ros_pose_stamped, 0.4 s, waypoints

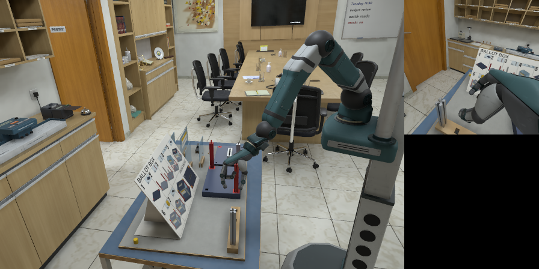R 360 550 235, -20 48 -85, 91 40 1, 25, tips 15 19 124, 16 74 125, 7 44 74. Base. Camera -14 1274 807, 52 -75 -41, -83 -55 -4
pose: {position: {x: 0.3603, y: 0.5504, z: 0.2352}, orientation: {x: -0.524, y: -0.807, z: -0.154, w: 0.224}}
gripper: {position: 0.0247}
thumb: {thumb_x: 0.0154, thumb_y: 0.0192, thumb_z: 0.1240}
index: {index_x: 0.0156, index_y: 0.0739, index_z: 0.1251}
middle: {middle_x: 0.0066, middle_y: 0.0439, middle_z: 0.0741}
base: {forward: 0.0000, left: 0.0000, turn_left: 0.000}

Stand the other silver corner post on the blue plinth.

pose: {position: {x: 0.3387, y: 0.5889, z: 0.2162}, orientation: {x: -0.518, y: -0.800, z: -0.166, w: 0.254}}
gripper: {position: 0.0240}
thumb: {thumb_x: 0.0153, thumb_y: 0.0188, thumb_z: 0.1240}
index: {index_x: 0.0155, index_y: 0.0745, index_z: 0.1250}
middle: {middle_x: 0.0067, middle_y: 0.0435, middle_z: 0.0734}
base: {forward: -0.0001, left: 0.0000, turn_left: 0.000}
